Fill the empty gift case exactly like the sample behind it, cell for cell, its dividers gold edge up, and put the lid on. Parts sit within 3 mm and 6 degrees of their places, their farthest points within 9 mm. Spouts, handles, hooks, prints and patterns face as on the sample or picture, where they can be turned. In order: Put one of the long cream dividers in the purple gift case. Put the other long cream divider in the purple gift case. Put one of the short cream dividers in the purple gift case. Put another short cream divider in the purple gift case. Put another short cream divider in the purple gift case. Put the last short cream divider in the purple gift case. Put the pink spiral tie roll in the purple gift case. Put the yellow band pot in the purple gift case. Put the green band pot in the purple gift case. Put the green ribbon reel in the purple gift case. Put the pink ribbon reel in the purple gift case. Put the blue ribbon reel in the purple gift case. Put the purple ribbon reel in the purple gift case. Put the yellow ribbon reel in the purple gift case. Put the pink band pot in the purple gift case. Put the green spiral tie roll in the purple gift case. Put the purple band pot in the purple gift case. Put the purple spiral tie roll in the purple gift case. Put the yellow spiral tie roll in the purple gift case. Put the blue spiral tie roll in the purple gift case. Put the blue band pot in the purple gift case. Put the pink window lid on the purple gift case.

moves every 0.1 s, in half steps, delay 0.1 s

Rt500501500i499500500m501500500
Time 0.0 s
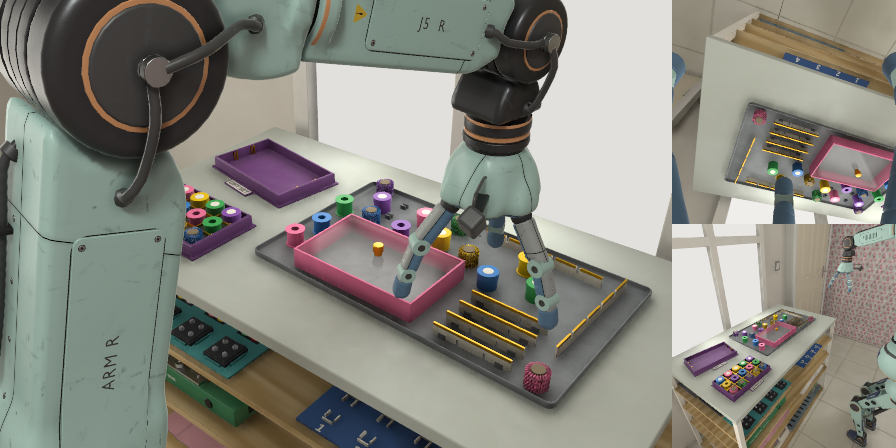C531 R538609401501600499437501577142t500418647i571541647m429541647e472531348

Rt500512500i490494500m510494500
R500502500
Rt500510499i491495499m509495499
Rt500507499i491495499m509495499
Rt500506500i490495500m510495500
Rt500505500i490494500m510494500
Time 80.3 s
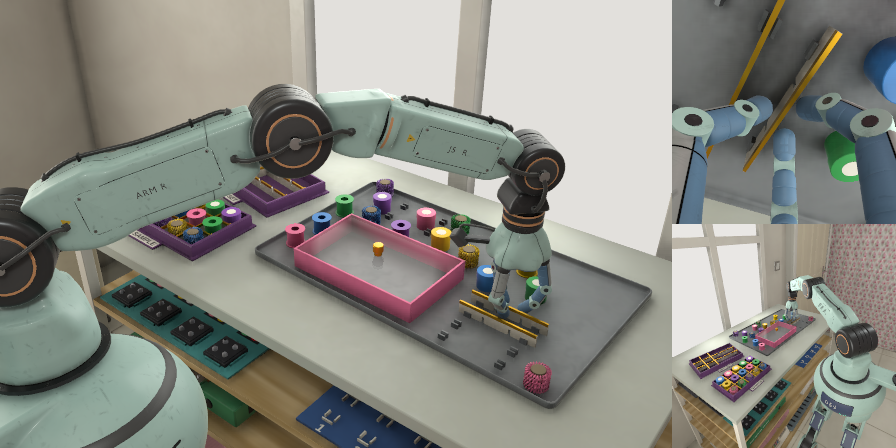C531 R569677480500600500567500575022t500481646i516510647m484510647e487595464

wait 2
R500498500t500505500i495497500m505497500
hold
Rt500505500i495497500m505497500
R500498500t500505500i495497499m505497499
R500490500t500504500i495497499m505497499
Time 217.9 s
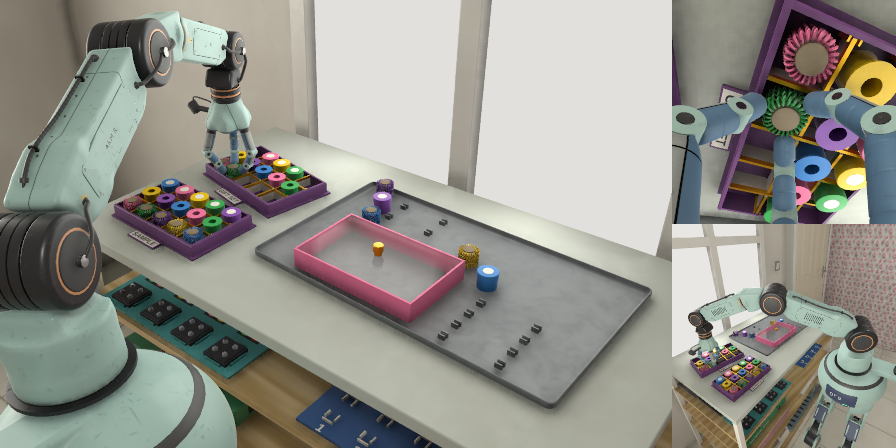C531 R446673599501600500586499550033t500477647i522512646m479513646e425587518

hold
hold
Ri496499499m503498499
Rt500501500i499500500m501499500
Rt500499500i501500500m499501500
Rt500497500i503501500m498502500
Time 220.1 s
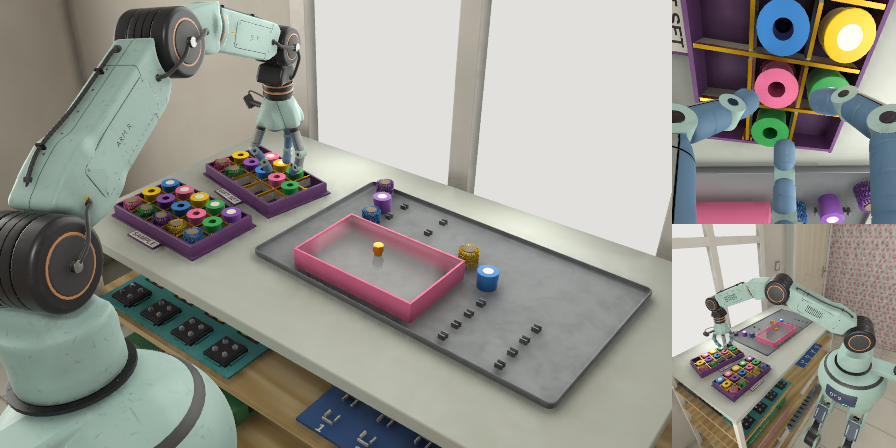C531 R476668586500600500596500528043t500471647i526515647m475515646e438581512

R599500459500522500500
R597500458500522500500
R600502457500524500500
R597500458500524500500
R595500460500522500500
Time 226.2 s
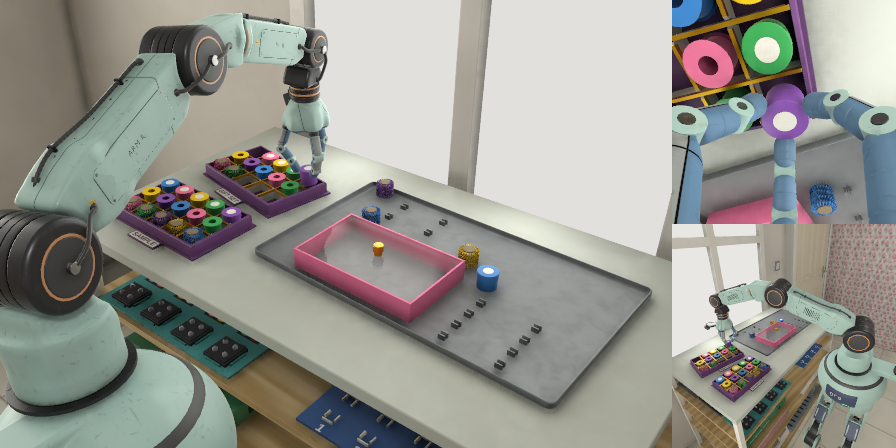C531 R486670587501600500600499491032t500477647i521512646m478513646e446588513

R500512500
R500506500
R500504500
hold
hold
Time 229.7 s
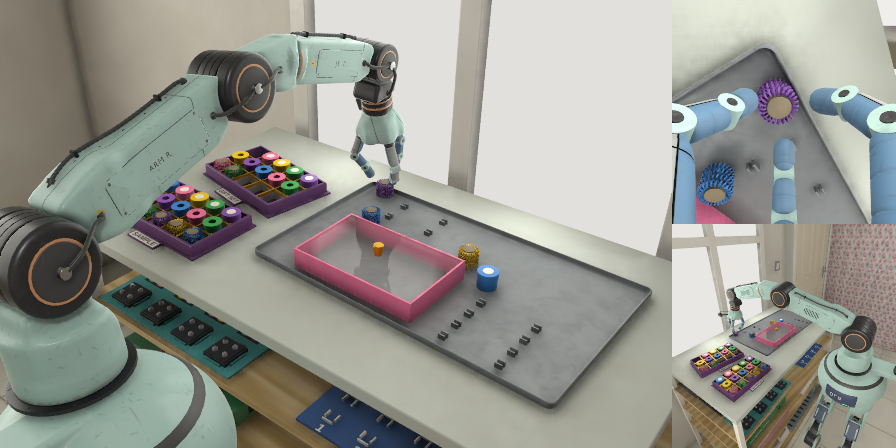C531 R526669581513598516598490482044t500470647i526515647m474515647e463595506

R500522500
R500528500
R500526500
R500516500
R500508500
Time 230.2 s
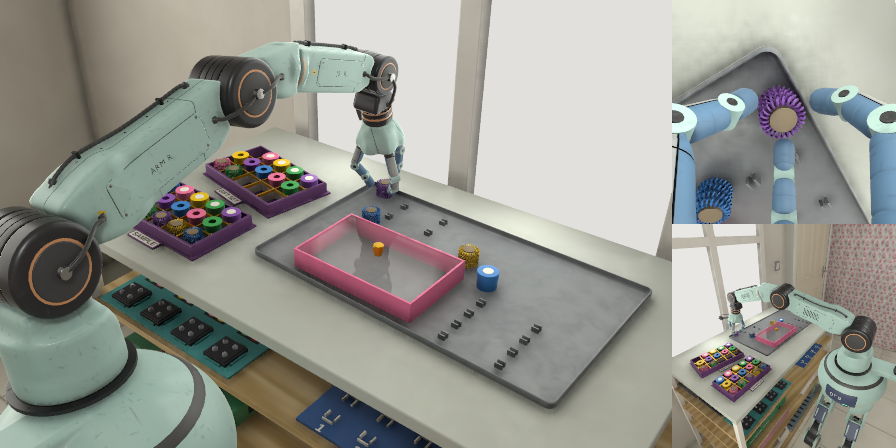C531 R526675581513598516598490482044t500470647i526515647m474515647e464597506

hold
hold
hold
R495498495498500502500t500504499i496498499m504498499
R488496489495500505500i495497498m505497498
R482496480490500508500t500503499i497498499m503498499
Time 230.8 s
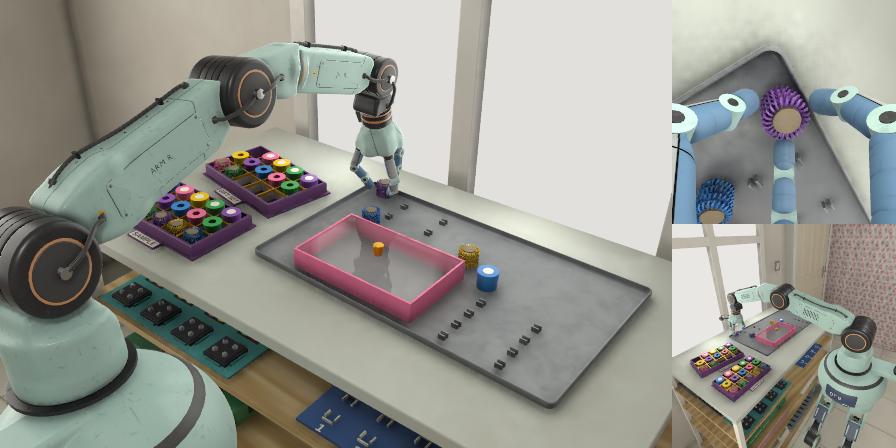C531 R525676581512598514598490482040t500472646i525514646m476514646e463598506

R477496472487500511500t500499501i501501501m499501501
R474496470485500513500
R476496472485500513500m498501501
R482498478490500510500
R487498485492500507500
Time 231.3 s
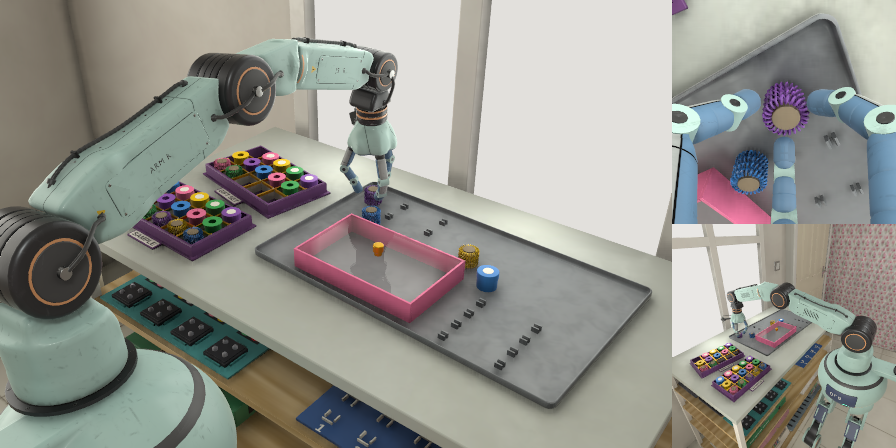C531 R518675573501600502599499483040t500472647i524514647m476514647e463596506

R493498492
hold
hold
R502500502t500507500i495497500m505497500
R501500504
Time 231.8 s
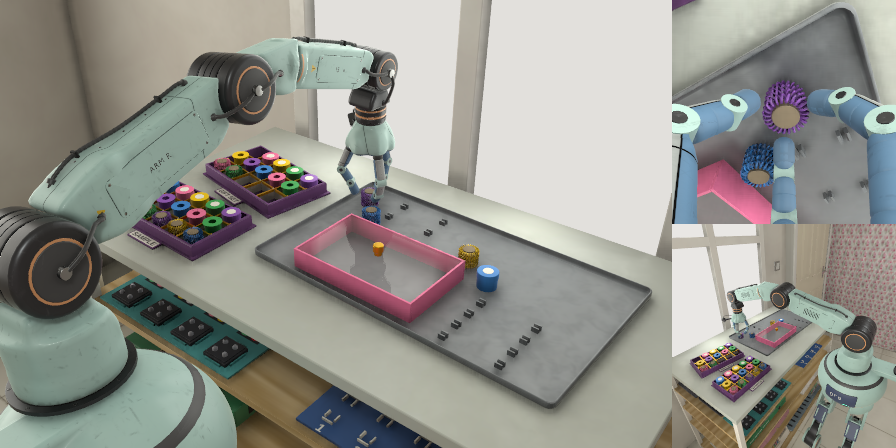C531 R518674572500600500599500483040t500472647i524514647m476514647e463596506

Rt500507500i495497500
Rt500503499i497498499m502499499
R500492500t500505497i495496497m505497497
R500480500
R493462503500498500500t500504498m505497498
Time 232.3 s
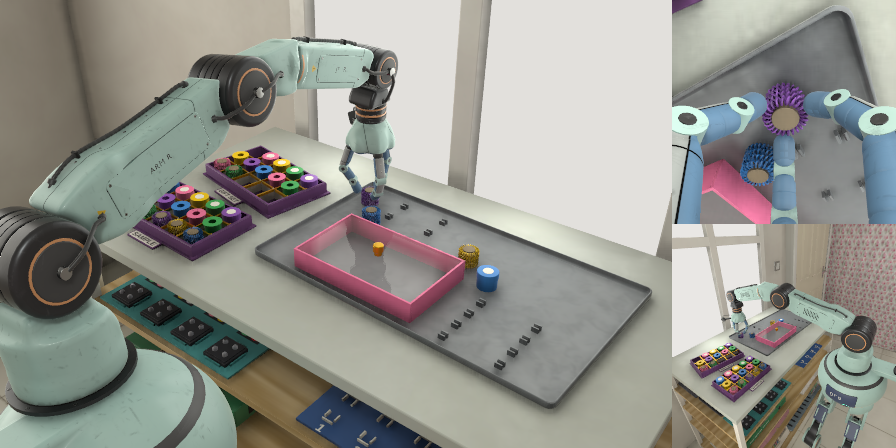C531 R518673572500600500599500483033t500477647i521513647m479513646e463597506

R480452506500492500500i495497498
R452454514500486500500
R426466520500482500500
R408480527500478500500
R404490528498478502500
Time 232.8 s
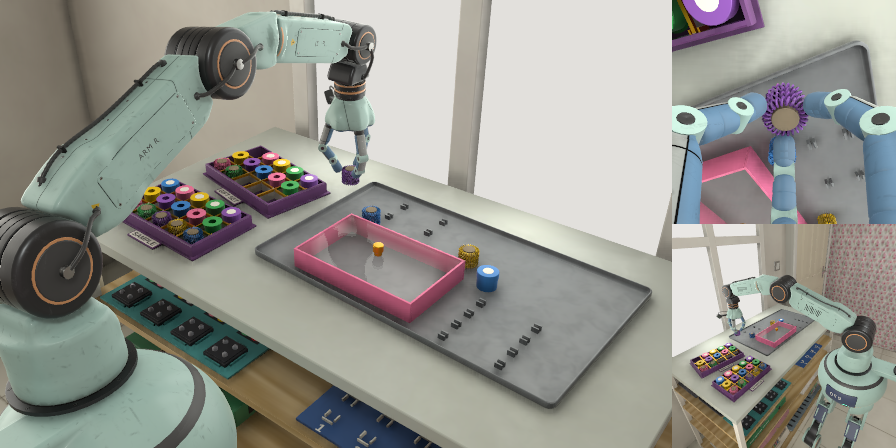C531 R505662576500600501600500495033t500477647i521513647m479513646e457587506

R402496527498478502500
R402500527500478500500
R402500527502478500500
R397500528500476500500
R399502529500476502500
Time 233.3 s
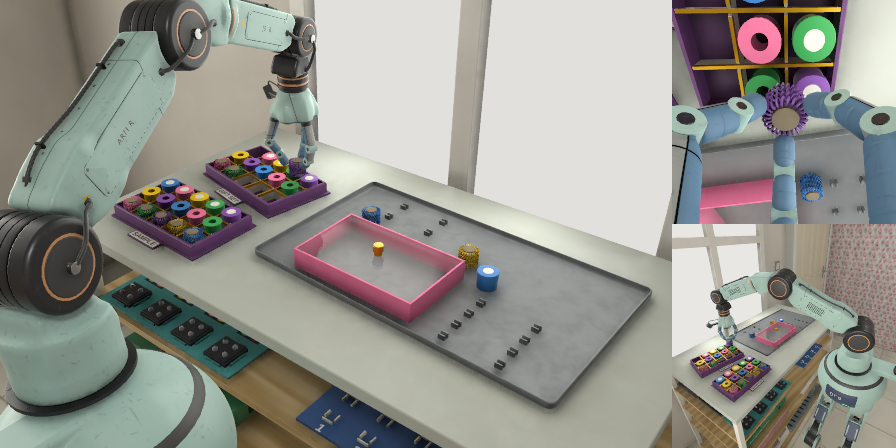C531 R478662583500600500599500516033t500477647i521513647m479512646e441577509

R404502526500478502500
R417502523500482500500
R434502518500486500500
R456504513500492502500
R474504508500496502500
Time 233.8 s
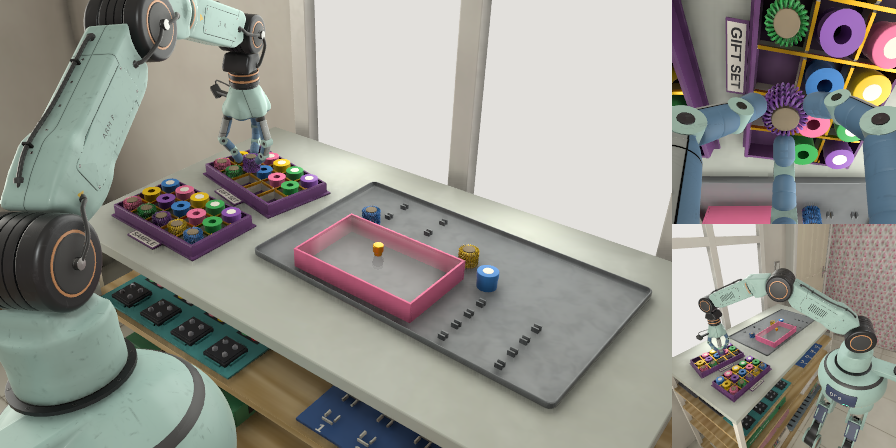C531 R456663589500600500594500533033t500477647i521513647m479512646e429575511

R489504504
hold
hold
hold
R500504500
R500512500
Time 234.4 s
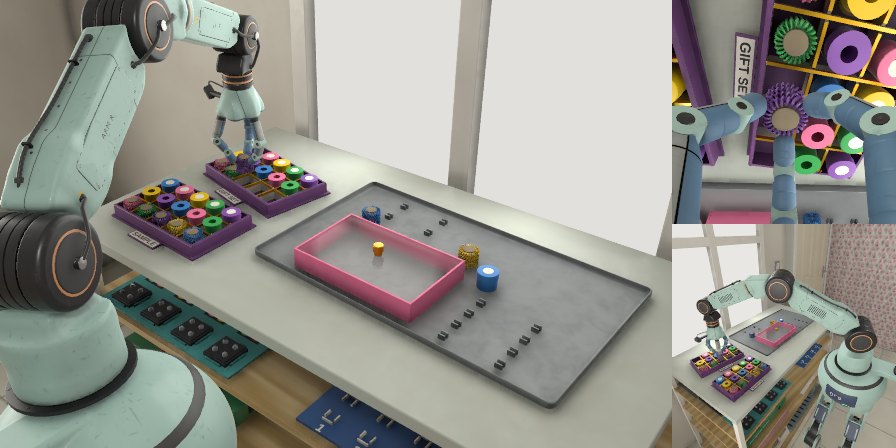C531 R453663590500600500594500534033t500477647i521513647m479512646e427575512

R500522500500500498500
R500530498
R498536498
R498536500
R500524500
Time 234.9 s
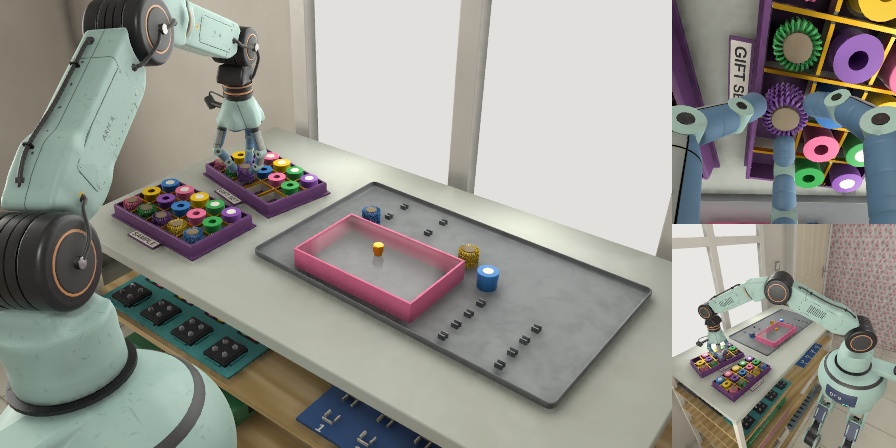C531 R453670590500600500594500534033t500477647i521513647m479512646e427577513

R500510500
R500506500
hold
R500502500
hold
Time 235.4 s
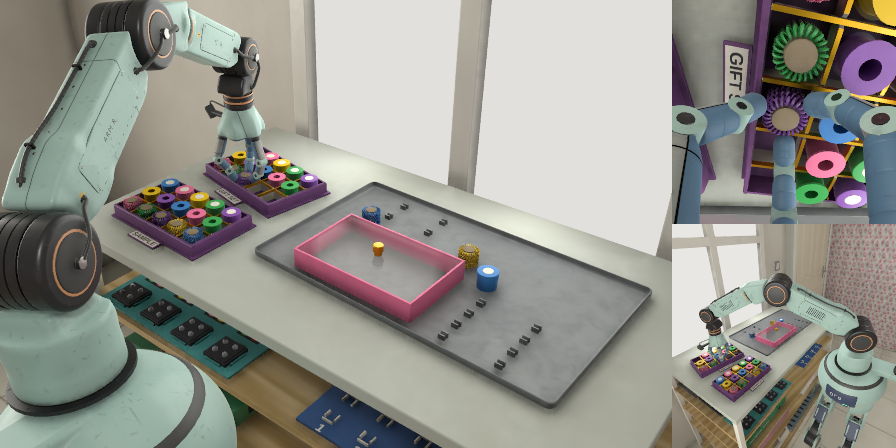C531 R453674590500600500594500534033t500477647i521513647m479512646e427579514

hold
Rt500503499i496498499m504498499
Rt500501500i499499500m501499500
Rt500499500i501500500m499500500
Rt500497500i503501500m497502500
Rt500495500i504503500m496503500
hold
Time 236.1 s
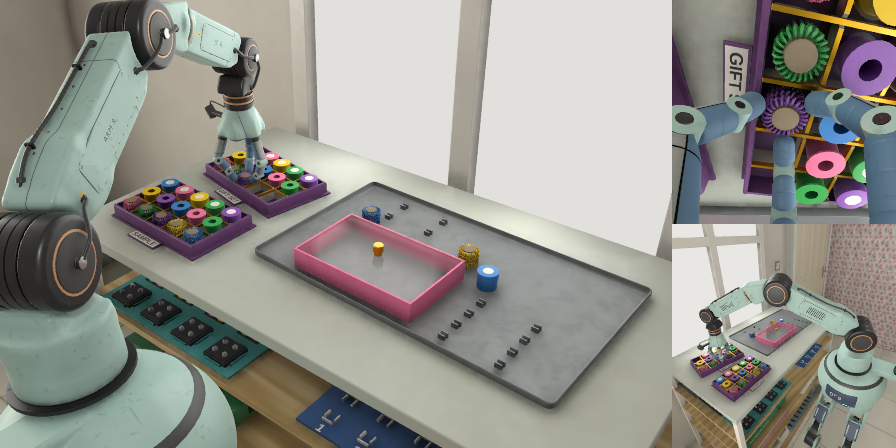C531 R453674590500600500594500534036t500475647i523513647m477513647e427579514

Rt500496500i502501500m498501500
hold
hold
R500490500
R502480498
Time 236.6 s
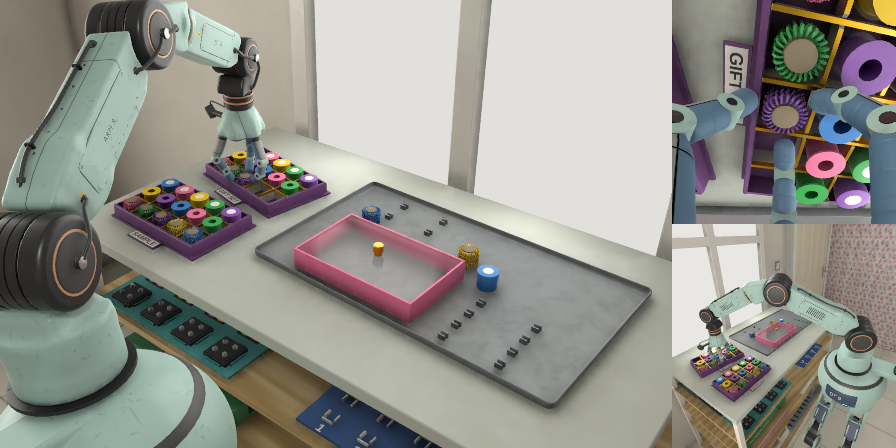C531 R453673590500600500594500534044t500470647i526515647m474515647e427579514

R512474492
R524472483500502500500
R548476468500504500500t500501500
R570484454500506500500
R580494446500506500500
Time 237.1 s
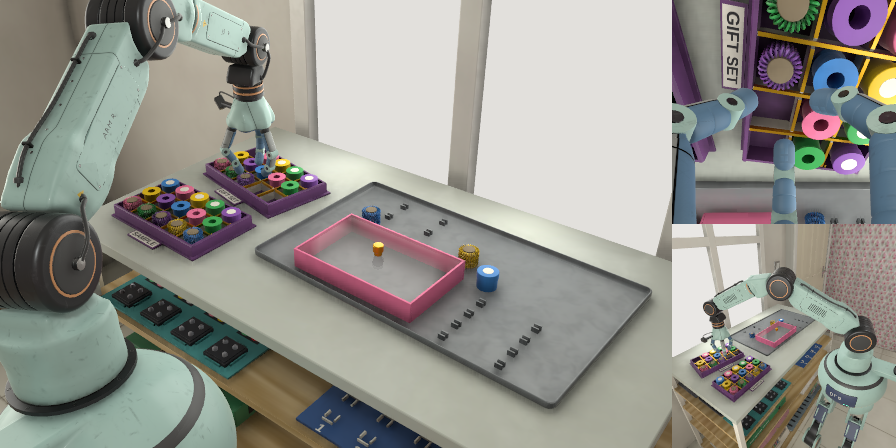C531 R461667585501600500595499532044t500470647i526515647m474515647e430574511

R584498443500506500500
R589500440498506500500
R590500438498506500500
R590500438500506500500
R587500441500506498500
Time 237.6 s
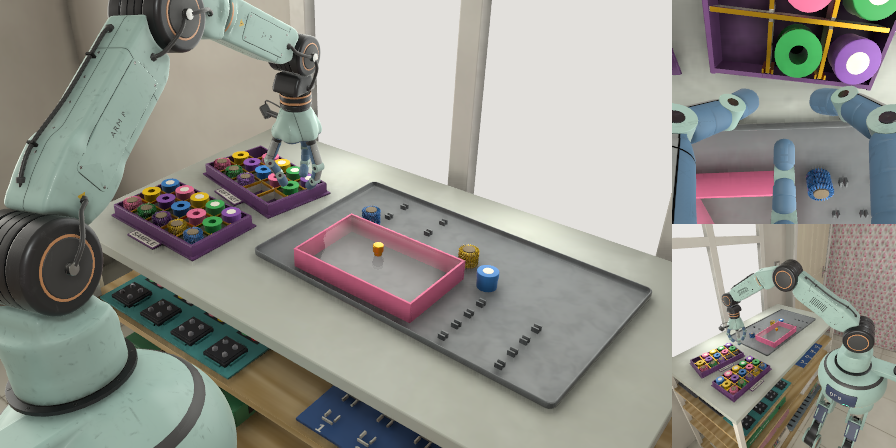C531 R485666568500600500596500527044t500470647i526515647m474515647e440568503

R589500440500506498500
R589500442500506500500
R587500441498506500500
R585500441498506500500
R587500440500508500500
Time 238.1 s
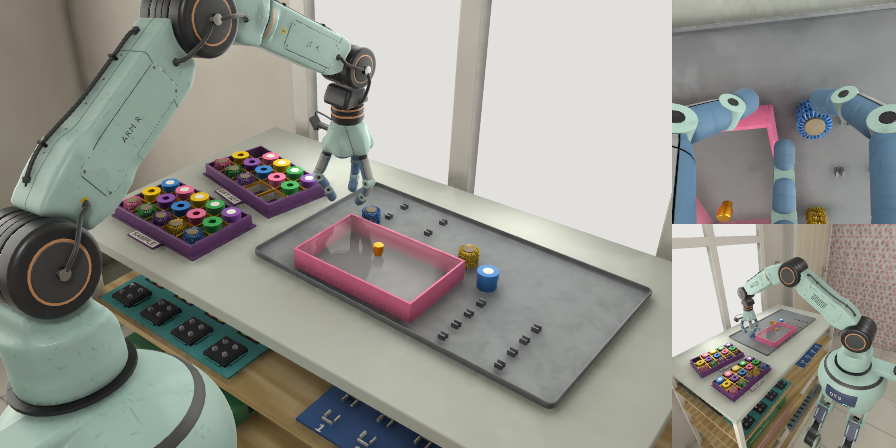C531 R509666552500600500598500521044t500470647i526515647m474515647e453568497

R589500440500508500500
R587502441500506498500
R585502441500506498500
R587500440500506500500
R589500440500506500500
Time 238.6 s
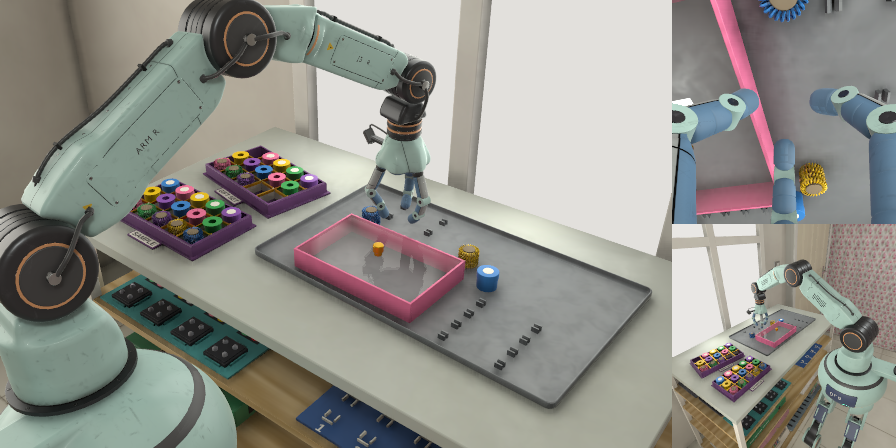C531 R533667536500600501599500515044t500470647i526515647m474515647e466572489

R585502441498506500500
R582504443498506498500
R572504451500504498500
R558504460500504500500
R539506472
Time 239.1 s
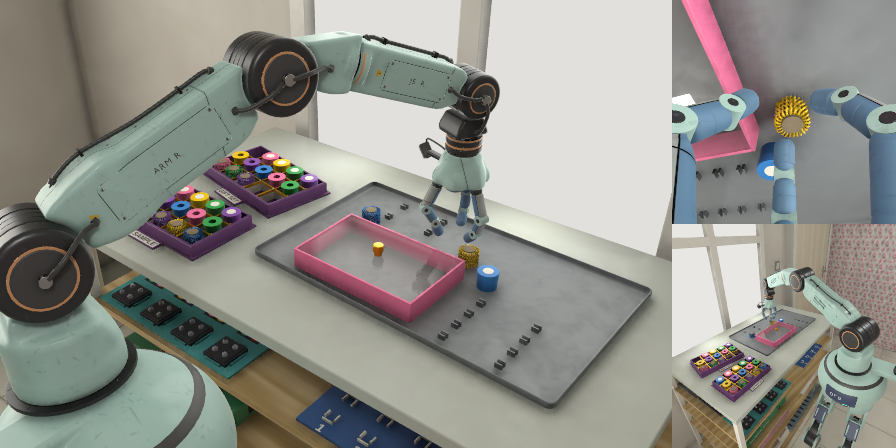C531 R556667520500600500600500509044t500470647i526515647m474515647e482584480

R522506484
R510504494
hold
hold
hold
hold
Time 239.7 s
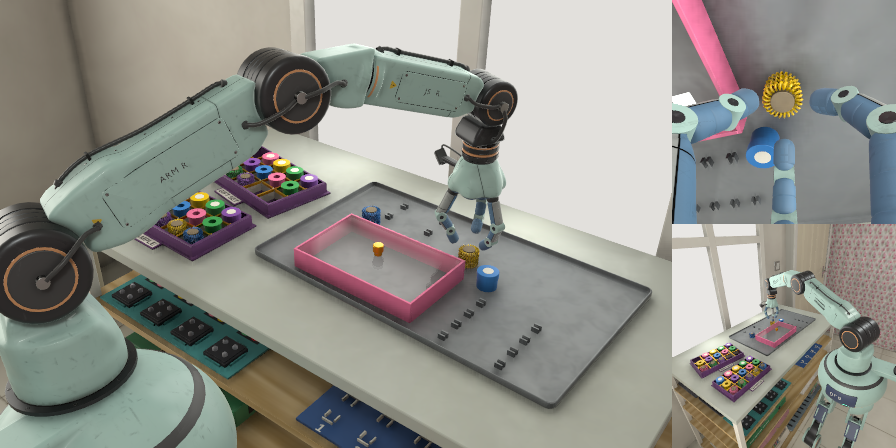C531 R559668518500600500600500509044t500470647i526515647m474515647e484587479

R500504500
R498512500
R498522500
R500526502
R500524500
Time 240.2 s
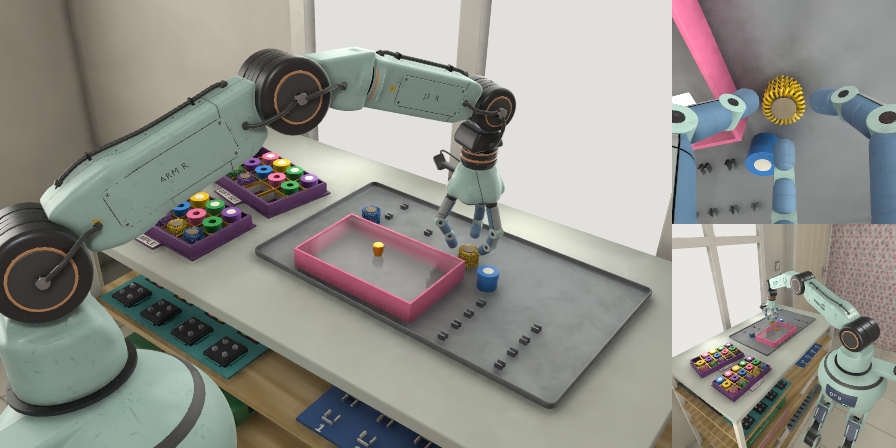C531 R559672518500600500600500509044t500470647i526515647m474515647e484588479

R500516500
R500508500
hold
hold
Rt500506500i495497500m505497500
hold
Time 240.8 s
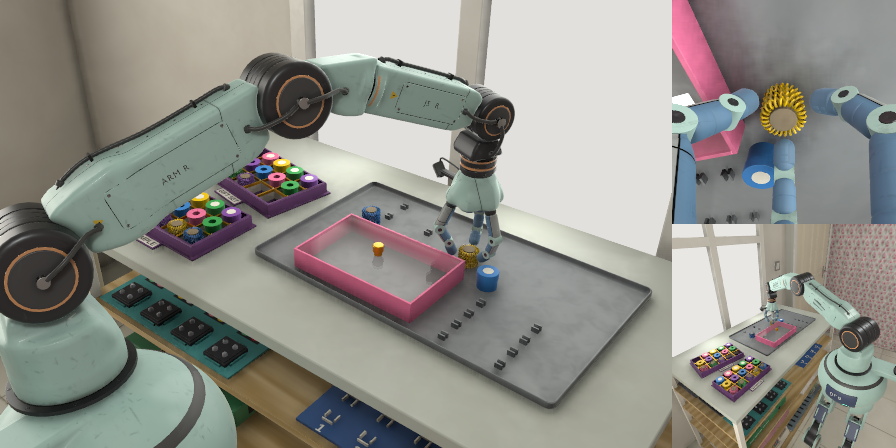C531 R559674518500600500600500509043t500471647i526515647m474515647e485589480

Rt500506500i495497500
Rt500506500i495497500m505497500
Rt500503499i496498499m503498499
Rt500504498i495497497m505497498
R500500500m505497497
R500490500
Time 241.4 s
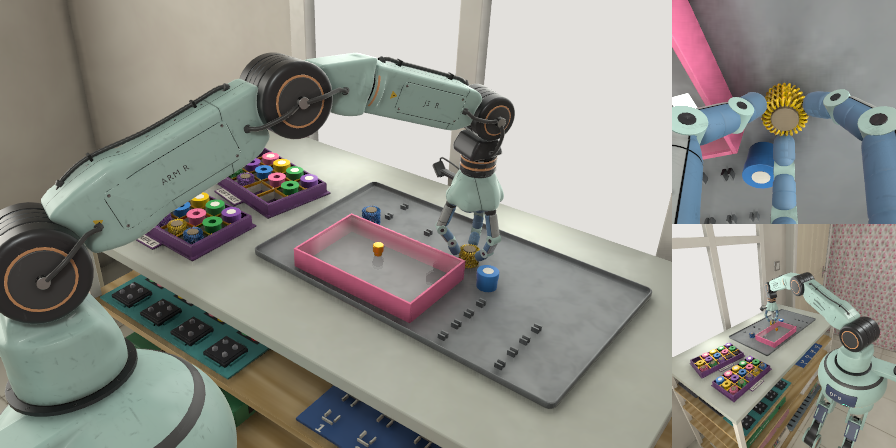C531 R559674518500600500600500509033t500477647i521513647m478513647e485589480

R498478500
R493460505
R483446513500498500500
R457450527500496500500
R433460544500494500500
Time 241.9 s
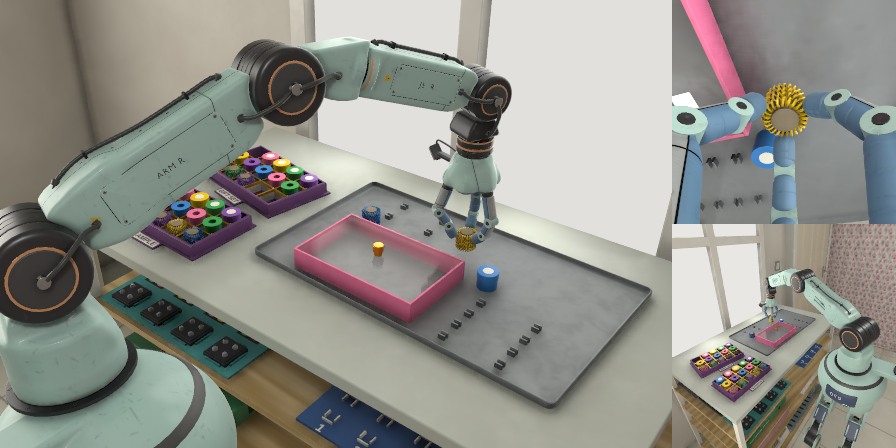C531 R554664521500600500599500510033t500477647i521513646m479513646e480581480

R418478554500492500500
R414492557500494500500
R411498558500494500500
R411498558500492502500
R409500558500494502500
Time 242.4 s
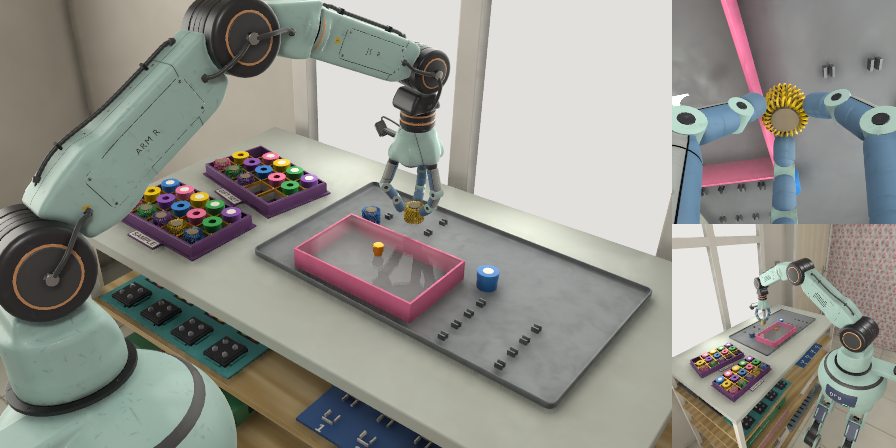C531 R533661534501600500599499516033t500477647i521513646m479513646e468571486

R409500560500494500500
R409500560500492500500
R411500558500492502500
R411500558500494502500
R411498558500494500500
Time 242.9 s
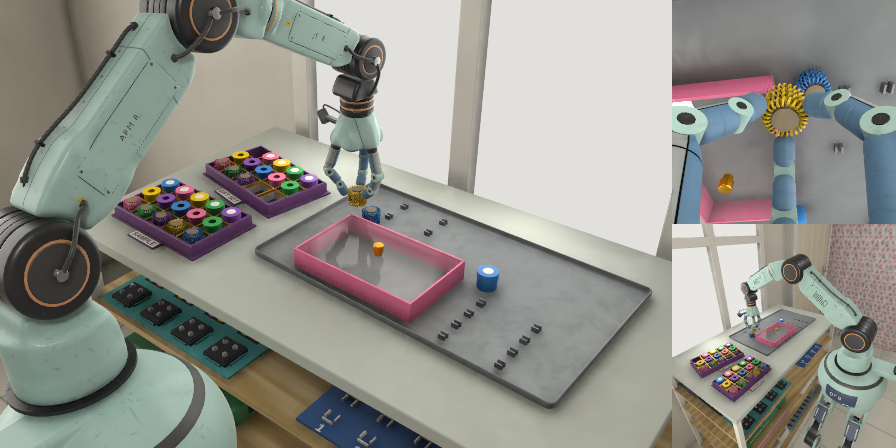C531 R508661551500600500597500523033t500477647i521512646m479513646e454565493

R409500558502494500500
R409500558502494502500
R411500558500492502500
R411502558500492500500
R411502558500494500500
